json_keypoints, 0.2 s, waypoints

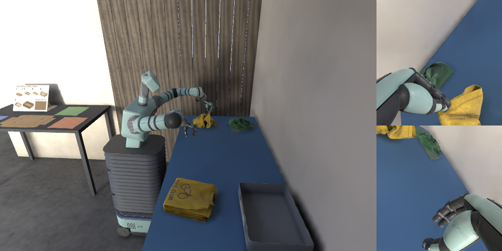R 415 -41 131, 0 0 -100, 93 37 0, 29, tips 12 18 104, 18 60 106, 4 61 106. L 550 333 165, 0 0 -100, -99 11 0, 0, tips 11 -38 105, 18 -37 104, 3 -43 107. Base. Camera 550 -1417 848, -10 90 -42, 100 10 -2
{"right": {"points": [414.8, -41.4, 251.3, 392.3, -50.7, 131.3, 438.2, -32.3, 131.4], "thumb": [12.4, 18.3, 104.3], "index": [18.2, 60.0, 105.6], "middle": [3.6, 60.8, 105.7]}, "left": {"points": [549.9, 332.7, 285.0, 540.4, 334.0, 165.0, 560.3, 331.8, 165.1], "thumb": [10.7, -38.0, 104.6], "index": [17.6, -37.1, 103.7], "middle": [2.8, -42.9, 107.3]}, "base": [0.0, 0.0, 0.000]}

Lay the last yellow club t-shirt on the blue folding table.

{"right": {"points": [414.7, -41.6, 251.4, 391.8, -50.9, 131.3, 438.3, -32.2, 131.5], "thumb": [12.2, 18.3, 104.3], "middle": [3.6, 60.9, 105.6]}, "left": {"points": [550.2, 327.9, 301.2, 540.6, 329.0, 181.2, 560.4, 326.8, 181.2], "thumb": [18.5, -74.2, 81.7], "index": [14.6, -16.6, 90.6], "middle": [4.8, -26.1, 97.1]}}
